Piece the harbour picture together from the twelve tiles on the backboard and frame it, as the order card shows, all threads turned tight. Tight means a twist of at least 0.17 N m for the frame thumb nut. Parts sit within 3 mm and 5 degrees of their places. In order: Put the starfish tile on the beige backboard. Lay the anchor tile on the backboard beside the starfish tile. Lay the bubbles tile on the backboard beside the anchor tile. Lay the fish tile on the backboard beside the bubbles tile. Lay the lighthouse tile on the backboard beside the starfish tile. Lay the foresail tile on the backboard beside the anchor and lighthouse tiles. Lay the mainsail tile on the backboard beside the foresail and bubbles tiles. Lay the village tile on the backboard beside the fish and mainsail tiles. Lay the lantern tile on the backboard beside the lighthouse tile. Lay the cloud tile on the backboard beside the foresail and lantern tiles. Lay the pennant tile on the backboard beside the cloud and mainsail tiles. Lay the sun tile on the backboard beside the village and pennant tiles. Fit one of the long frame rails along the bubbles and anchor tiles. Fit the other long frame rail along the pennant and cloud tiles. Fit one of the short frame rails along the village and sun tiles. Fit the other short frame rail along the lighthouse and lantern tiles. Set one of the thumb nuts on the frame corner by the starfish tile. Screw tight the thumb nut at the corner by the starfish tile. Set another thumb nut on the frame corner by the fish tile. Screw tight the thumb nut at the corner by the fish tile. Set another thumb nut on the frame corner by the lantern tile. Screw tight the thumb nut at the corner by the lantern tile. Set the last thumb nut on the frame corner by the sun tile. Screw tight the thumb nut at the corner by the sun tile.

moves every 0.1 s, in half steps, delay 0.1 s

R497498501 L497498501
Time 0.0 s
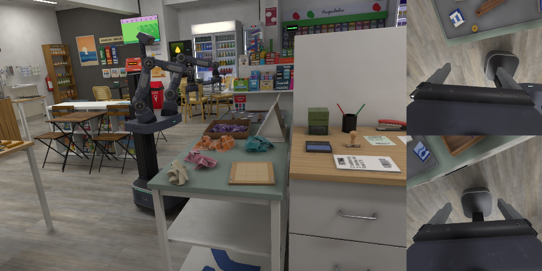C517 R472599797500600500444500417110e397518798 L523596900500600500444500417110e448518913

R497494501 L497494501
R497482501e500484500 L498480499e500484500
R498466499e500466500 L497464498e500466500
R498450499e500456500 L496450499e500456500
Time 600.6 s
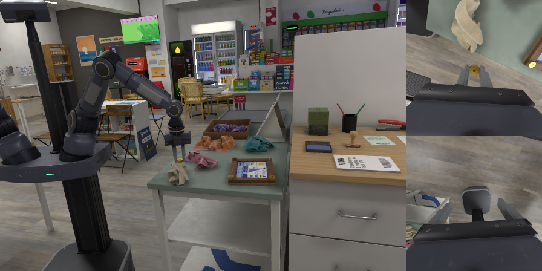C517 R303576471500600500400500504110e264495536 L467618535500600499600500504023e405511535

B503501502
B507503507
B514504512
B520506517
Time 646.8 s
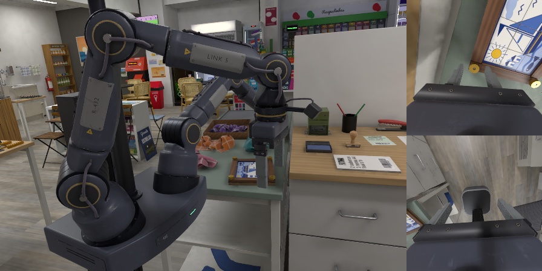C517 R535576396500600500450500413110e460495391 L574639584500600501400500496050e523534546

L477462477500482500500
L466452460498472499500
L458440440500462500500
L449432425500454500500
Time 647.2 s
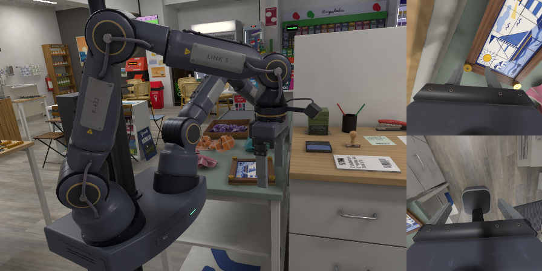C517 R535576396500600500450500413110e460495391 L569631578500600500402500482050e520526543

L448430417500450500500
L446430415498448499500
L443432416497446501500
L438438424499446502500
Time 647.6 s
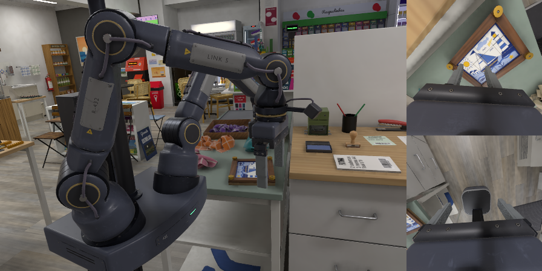C517 R535576396500600500450500413110e460495391 L559617561501600501415501447050e511508530

L429444437499448502500
L421448449500450500500
L421456466500458500500
L433468481497468501500
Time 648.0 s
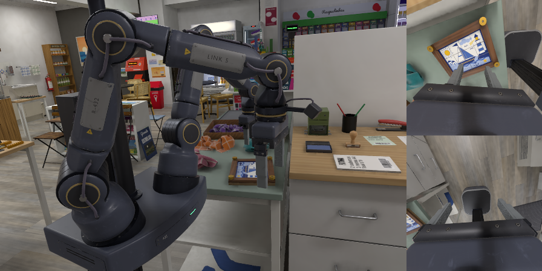C517 R535576396500600500450500413110e460495392 L542605548501600501443501418050e493494514

L452480492497478501500
L473490497
L488494499500496500500
hold
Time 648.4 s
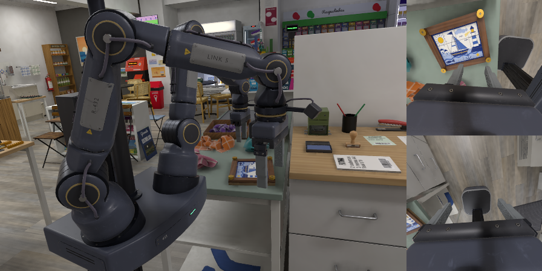C517 R535576396500600500450500413110e460495392 L536602547501600500452500413050e489492510

L496498499
hold
hold
hold
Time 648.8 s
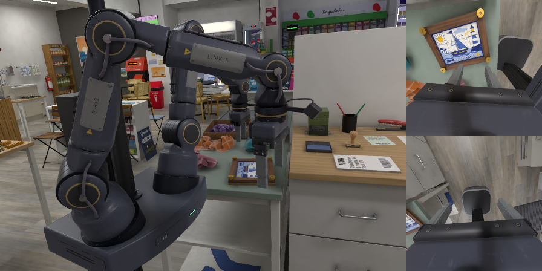C517 R535576396500600500450500413110e460495392 L535602547501600500452500412050e488492510

hold
hold
hold
hold
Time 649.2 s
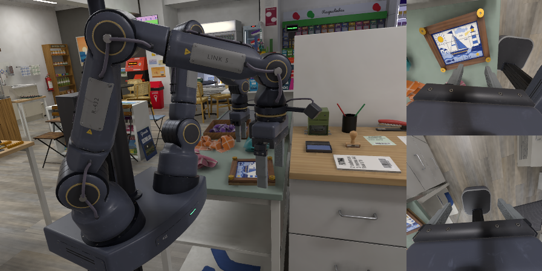C517 R535576396500600500450500413110e460495392 L536602547500600500452500412050e488492510

done
